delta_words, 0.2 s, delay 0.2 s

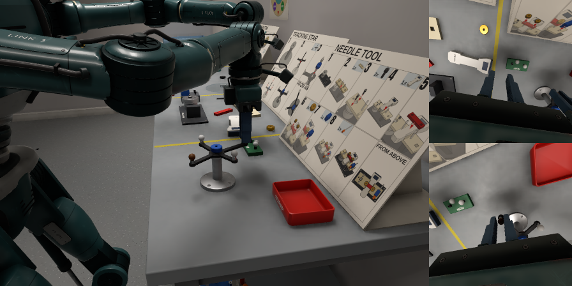R 60 266 645, 0 100 0, 8 0 -100, 16. L 85 227 833, 0 100 -1, 7 -1 -100, 26. Base. Camera 361, -1 40 92, 100 4 0

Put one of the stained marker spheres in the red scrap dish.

R up 4 away 1 tipaway 0 close 16 L right 0
